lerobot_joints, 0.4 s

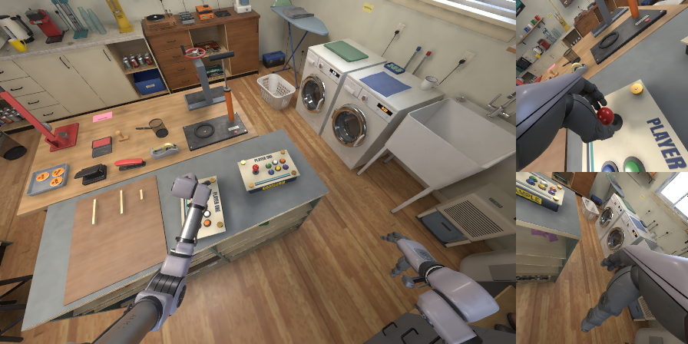R joints -30 65 126 28 -50 44, 398 -420 194, 0 0 -100, 100 0 0, 96, tips 15 -12 123, 26 105 124, 5 106 125, -16 106 122, -40 102 103. L joints 14 8 87 -15 -71 40, 549 382 109, 1 -1 -100, -79 -62 0, 39, tips 15 -20 125, 23 -73 125, 5 -74 126, -11 -40 66, -27 -38 59. Torso joints 775. Base. Head 11 57. Camera 228 14 855, 53 11 -84, 20 -98 0
{"right_j1.pos": -29.6, "right_j2.pos": 64.8, "right_j3.pos": 126.5, "right_j4.pos": 27.8, "right_j5.pos": -50.4, "right_j6.pos": 44.3, "right_grip.pos": 100, "right_thumb_x.pos": 15.0, "right_thumb_y.pos": -12.1, "right_thumb_z.pos": 123.1, "right_index_x.pos": 25.9, "right_index_y.pos": 105.4, "right_index_z.pos": 124.4, "right_middle_x.pos": 5.0, "right_middle_y.pos": 106.3, "right_middle_z.pos": 125.3, "right_ring_x.pos": -16.1, "right_ring_y.pos": 106.2, "right_ring_z.pos": 121.7, "right_little_x.pos": -39.7, "right_little_y.pos": 102.0, "right_little_z.pos": 103.2, "left_j1.pos": 13.9, "left_j2.pos": 7.5, "left_j3.pos": 86.6, "left_j4.pos": -14.7, "left_j5.pos": -70.7, "left_j6.pos": 39.7, "left_grip.pos": 40, "left_thumb_x.pos": 15.4, "left_thumb_y.pos": -19.8, "left_thumb_z.pos": 124.6, "left_index_x.pos": 22.9, "left_index_y.pos": -73.3, "left_index_z.pos": 125.2, "left_middle_x.pos": 5.0, "left_middle_y.pos": -74.0, "left_middle_z.pos": 125.7, "left_ring_x.pos": -11.3, "left_ring_y.pos": -40.2, "left_ring_z.pos": 65.7, "left_little_x.pos": -27.1, "left_little_y.pos": -37.8, "left_little_z.pos": 59.4, "t1.pos": 774.8, "forward.pos": 0.0, "left.pos": 0.0, "turn_left.pos": 0.0, "pan.pos": 11.4, "tilt.pos": 57.3}

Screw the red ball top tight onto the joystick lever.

{"right_j1.pos": -29.5, "right_j2.pos": 64.7, "right_j3.pos": 126.5, "right_j4.pos": 27.9, "right_j5.pos": -50.5, "right_j6.pos": 44.2, "right_grip.pos": 100, "right_thumb_x.pos": 15.0, "right_thumb_y.pos": -12.0, "right_thumb_z.pos": 123.1, "right_index_x.pos": 25.9, "right_index_y.pos": 105.4, "right_index_z.pos": 124.4, "right_middle_x.pos": 5.0, "right_middle_y.pos": 106.3, "right_middle_z.pos": 125.3, "right_ring_x.pos": -16.1, "right_ring_y.pos": 106.2, "right_ring_z.pos": 121.8, "right_little_x.pos": -39.7, "right_little_y.pos": 102.0, "right_little_z.pos": 103.2, "left_j1.pos": 26.2, "left_j2.pos": 0.8, "left_j3.pos": 66.5, "left_j4.pos": -36.1, "left_j5.pos": -89.3, "left_j6.pos": 85.0, "left_grip.pos": 40, "left_thumb_x.pos": 15.7, "left_thumb_y.pos": -20.4, "left_thumb_z.pos": 124.5, "left_index_x.pos": 22.7, "left_index_y.pos": -73.8, "left_index_z.pos": 125.2, "left_middle_x.pos": 5.0, "left_middle_y.pos": -74.0, "left_middle_z.pos": 125.6, "left_ring_x.pos": -11.5, "left_ring_y.pos": -40.1, "left_ring_z.pos": 65.4, "left_little_x.pos": -27.4, "left_little_y.pos": -37.7, "left_little_z.pos": 59.5, "t1.pos": 774.8, "forward.pos": 0.3, "left.pos": 0.0, "turn_left.pos": 0.0, "pan.pos": 11.3, "tilt.pos": 57.3}
